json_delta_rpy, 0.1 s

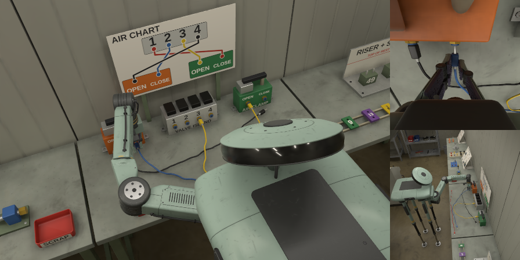R 728 261 902, 3 0 -100, 0 -100 0, 14. Base. Camera -269 303 1996, 65 -19 -73, -36 -93 -7

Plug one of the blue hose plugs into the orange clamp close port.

{"arm": {"position": {"x": 2.2, "y": -0.4, "z": 0.0}, "grip": 0.00}}
